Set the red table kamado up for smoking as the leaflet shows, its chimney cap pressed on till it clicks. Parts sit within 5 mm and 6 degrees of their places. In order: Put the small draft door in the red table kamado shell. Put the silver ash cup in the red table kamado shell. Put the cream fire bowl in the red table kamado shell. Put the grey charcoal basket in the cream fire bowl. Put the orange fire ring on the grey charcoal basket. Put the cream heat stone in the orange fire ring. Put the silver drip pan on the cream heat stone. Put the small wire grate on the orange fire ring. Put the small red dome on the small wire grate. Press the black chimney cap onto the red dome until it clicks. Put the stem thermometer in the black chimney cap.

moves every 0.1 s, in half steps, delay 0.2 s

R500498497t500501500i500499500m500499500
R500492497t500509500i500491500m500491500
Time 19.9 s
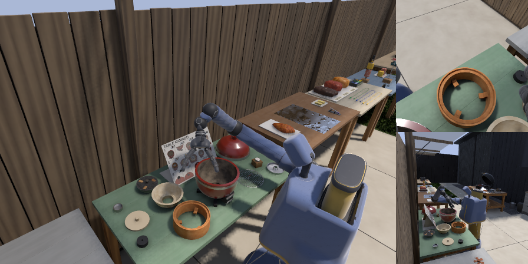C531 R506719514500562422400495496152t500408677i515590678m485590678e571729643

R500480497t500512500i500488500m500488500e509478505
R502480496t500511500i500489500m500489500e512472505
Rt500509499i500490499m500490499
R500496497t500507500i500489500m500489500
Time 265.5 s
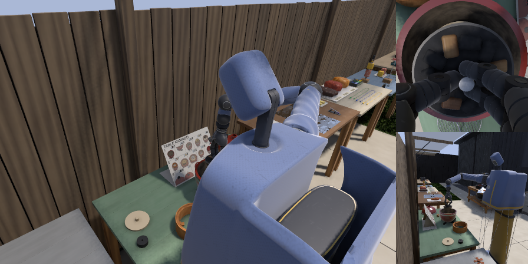C531 R534731556493600496453500588000t500488675i515505677m485513678e642620545

R497494497502502499500
hold
hold
hold
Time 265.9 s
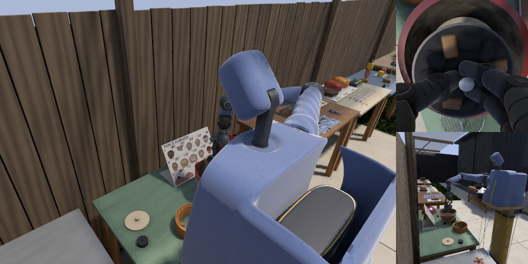C531 R535731556494600496454500589000t500488675i515505677m485513678e644620544

hold
R499496498
hold
hold
hold
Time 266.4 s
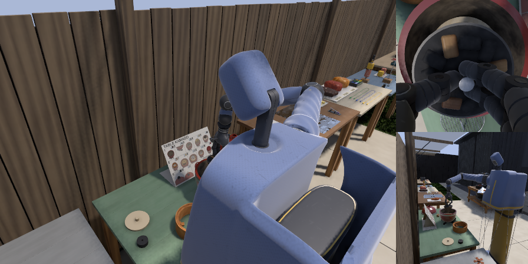C531 R535732556494600496454500589000t500488675i515505677m485513678e644620544

R499512496503500500500e509516498
R498534494504498502500e502522499
R498556491507498502500e503524500
R496568493510500502500e498522504
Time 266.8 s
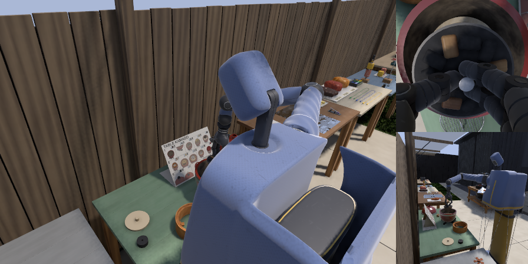C531 R535735556494600497454499589000t500488675i515505677m485513678e643623544

R499576493508500504500i500497499m500485494e493524501
R499574496505500503500
R501574494
R502574496i500493497m500490496
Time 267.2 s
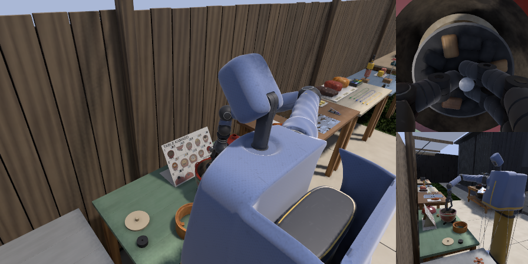C531 R534751556492600502453494588000t500488675i515505677m485513678e641627546

R500564497
R502552496
R502536496
R502522496
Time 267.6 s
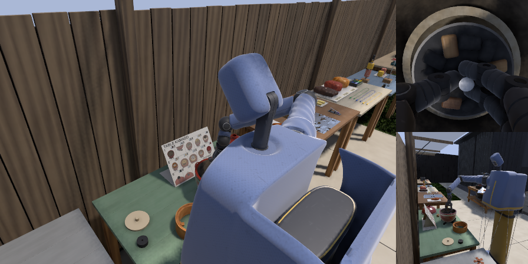C531 R534767555492600503453494588000t500488675i515504677m485513678e638633547

R500516497
R500516497t500508497i500496498m500492497e493500504
R500508497t500503499i500499499m500497499e491502502
Rt500499500i500501500m500501500
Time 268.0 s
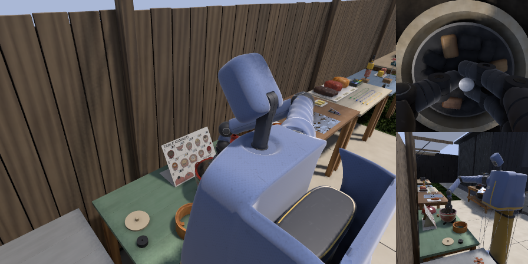C531 R534773555492600503453494588000t500488675i515504677m485513678e636635548

Rt500498500i500502500m500502500
R500496497t500497500i500503500m500503500
Rt500496500i500504500m500504500
Rt500486500i500514500m500511499
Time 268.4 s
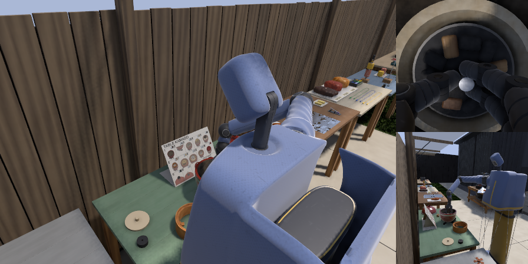C531 R534774555492600503453493588003t500486676i515506677m485516679e636635548

Rt500488501i500518500m500512499
Rt500492500i500521500m500509499
Rt500498500i500510501m500502500
Ri500503501
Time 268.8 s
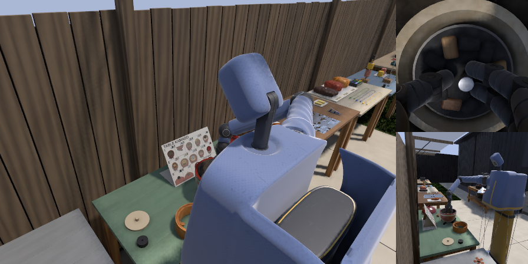C531 R534774555491600503453493588023t500475676i515517677m485524678e636635548

Ri500498501
hold
hold
hold
R500476497t500490500i500509500m500509500
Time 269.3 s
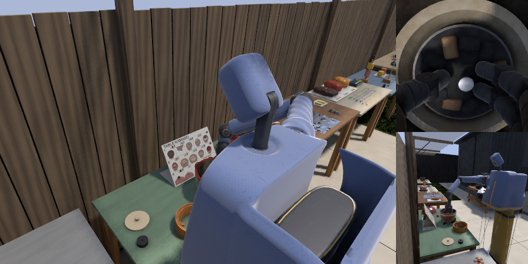C531 R534774555491600503453493588030t500473676i515526678m485526678e636635548

R500450497t500482500i500518500m500517500
R500426497t500475500i500525500m500525500
R499408498t500473500i500527500m500527500e521470491
R497398497502500499500i500520500m500520500e524466491
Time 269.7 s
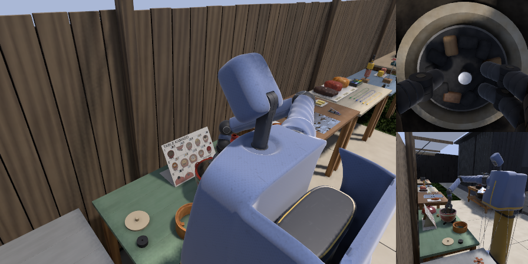C531 R534765555491600503453493588060t500457676i515541678m485540678e639632546

R497392497503500500500t500489500e525472487
R500390497503500500500e527474486
R500390497503500500500e529472484
R500390497504500502500e529474484
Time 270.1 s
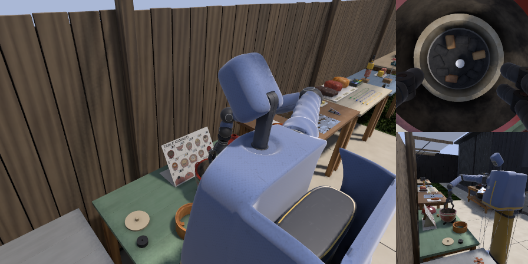C531 R534742555490599505453491588098t500439676i515560678m485560678e645625543

R499390496504500502500e524478485
R499390498504502502500e518478488
R499394498504500502500e514480489
R497404497e512480493
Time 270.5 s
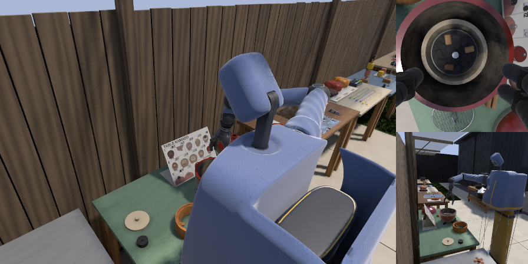C531 R535719555488599509454486588099t500438676i515560678m485560678e651620540

R497418497501500502500e509482492
R497428497501500502500e509480492
R499438496503500500500e512474493
R500448497503500500500e506468492
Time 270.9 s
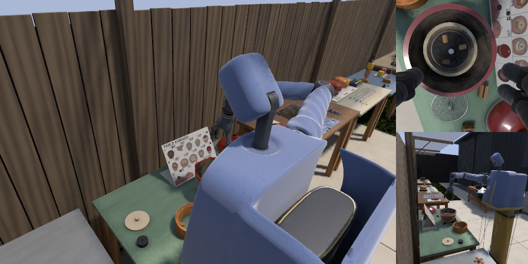C531 R534700555486598510454484587099t500438676i515560678m485560678e653615539

R500452497e511468491
R499452496501500502500e507468489
R499452496e510472490
R499448496503500500500e507466489
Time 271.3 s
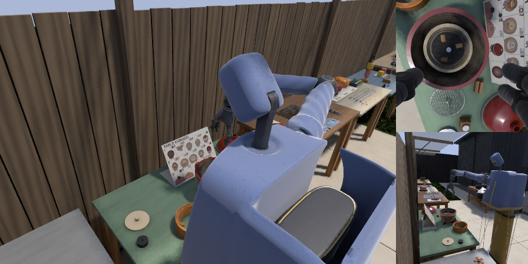C531 R535690555485598512454482587099t500438676i515560678m485560678e654607537

R500446497e507464489
R499444496501500502500e507466486
R499442496501500502500e509466485
R499436496503500500500e509462485
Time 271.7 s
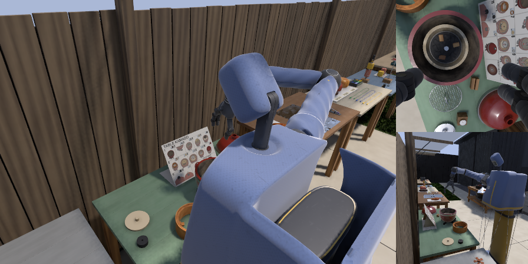C531 R535679555484598513454480587099t500438676i515560678m485560678e655598535

R497432497504500502500e509458482
R499430496e510460481
R500424497503500503500e509456477
R500416497504502502500e510450474
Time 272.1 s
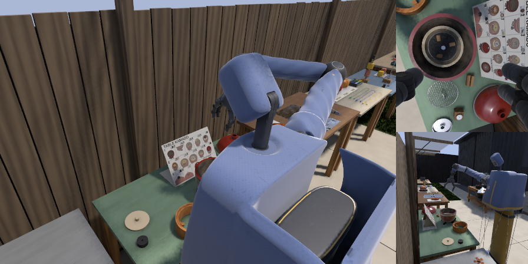C531 R535665555482597515455478586099t500438676i515560678m485560678e656588531

R499450496504502502500
R498520494504500502500
R500576497504500502500
R502600499504500505500
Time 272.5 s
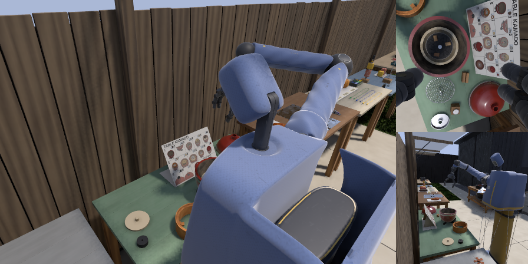C531 R534657555481596519456475586099t500438676i515560678m485560678e657583528

R500604497504500505500
R501604494505500503500
R501602492505500503500e518562503
R499602493505500503500e517556502
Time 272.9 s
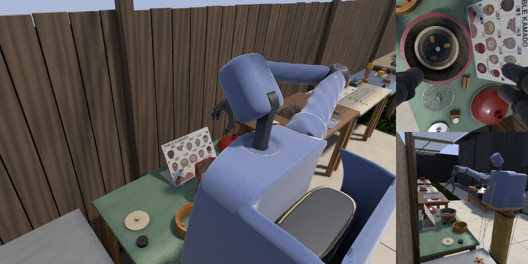C531 R535680556479595521456471585099t500438676i515560678m485560678e659596531

R499602493507500505500e517554499
R501604494e516552500
R502600496504500505500e514550499
R500594497505500503500e513544500
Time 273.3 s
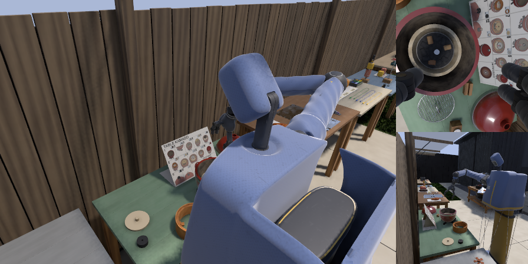C531 R534703555477594524457468584099t500438676i515560678m485560678e660604532

R502578496505500503500e512540498
R501554494e515540496
R499530496503500503500
hold
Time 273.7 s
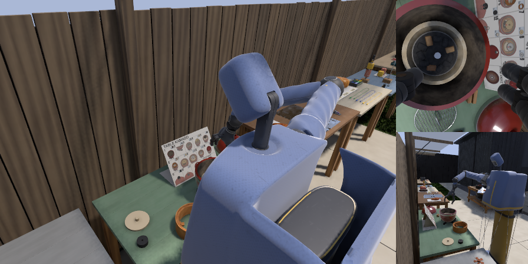C531 R535721555475593527458465584099t500438676i515560678m485560678e659610534

R499498496
hold
hold
B500499500
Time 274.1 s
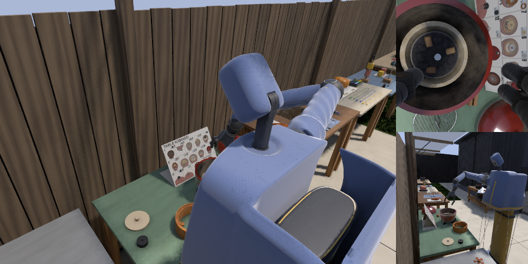C531 R534723555474593527458464583099t500438676i515560678m485560678e660612533

R500498497 B499494500
B497488500
B495482500
B493477500
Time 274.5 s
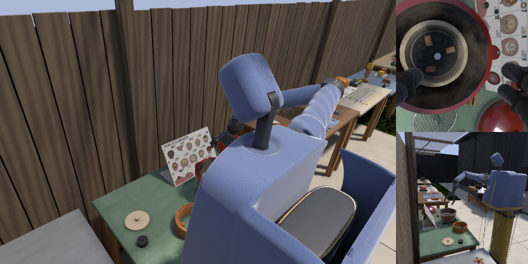C531 R536723556474593527458464583099t500438676i515560678m485560678e663612534

B492472501
B492467501
B491463500
B490461500
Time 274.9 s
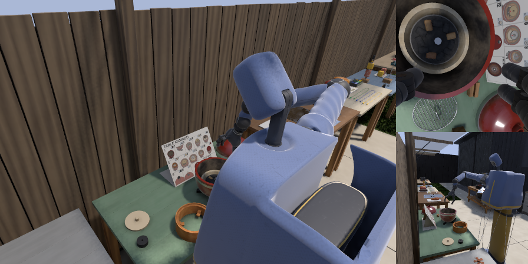C531 R548723562474593527458464583099t500438676i515560678m485560678e674612540

B489460500
B489458500
B489459500
B489460501
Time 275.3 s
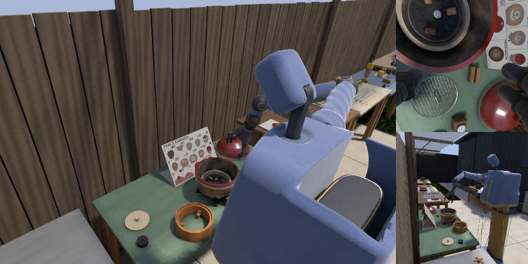C531 R564723571474593527458464583099t500438676i515560678m485560678e690612549

B490461501
B491464500
B492469500
B493473500
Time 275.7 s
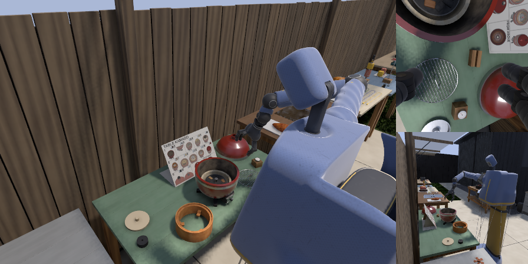C531 R579723579474593527458464583099t500438676i515560678m485560678e705612557

B494478500
B495484500
B497490500
hold
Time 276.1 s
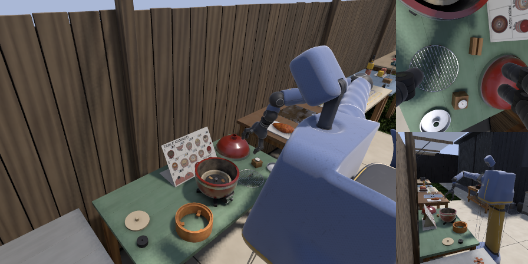C531 R588723584474593527458464583099t500438676i515560678m485560678e713612562

hold
hold
R499476496t500498500i500502500m500502500
R497458490500498500500e514518491
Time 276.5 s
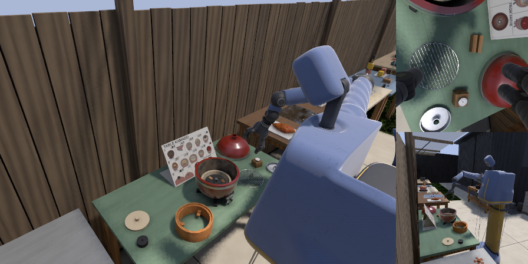C531 R589723584474593527458464583099t500438676i515560678m485560678e714612563

R482460471500486497500e500516503
R465476454501476494500e478506518
R456494446501470494500
R454512444501470494500
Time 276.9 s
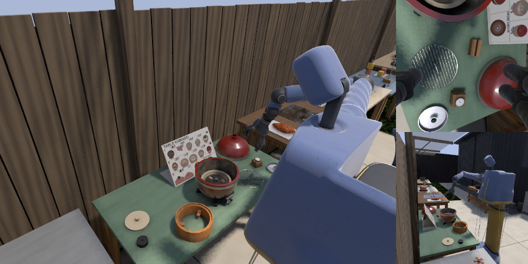C531 R585716578473593525449464578102t500437676i515562678m485562678e712613564

R453518443500470497500
R451520437500466497500
R451522434500464497500
R449522431500464497500e439484529
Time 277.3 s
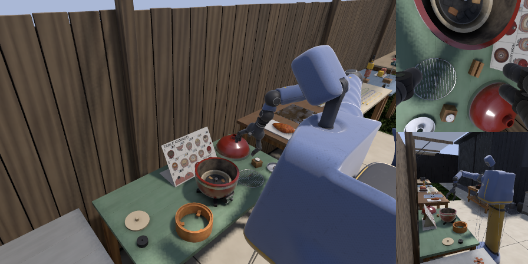C531 R576719568472594520433466566102t500437676i515562678m485562678e703610570

R447522432500464497500
R447522432502464499500
R447522432502464499500
R448522434500462500500e431502523
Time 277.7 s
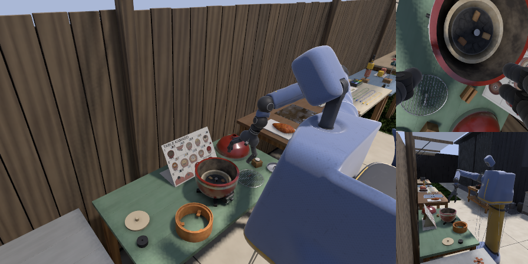C531 R564725553470595513417468545102t500437676i515562678m485562678e686606578

R450522432501462502500e434502520
R450522432501464502500e433508519
R448522434501464502500e433516519
R447522435503464503500e433520516
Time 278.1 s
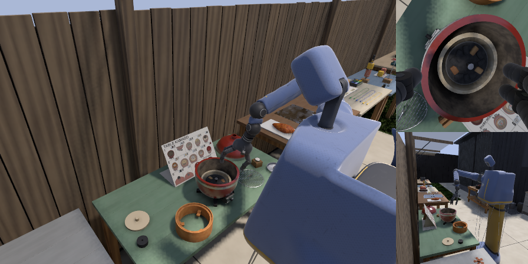C531 R552731537468595504407468516102t500437676i515562678m485562678e663605585

R448522434504464505500e430522513
R449524431501464504500e435524512
R447522432504464505500e425522510
R448524434508464504500e415522507
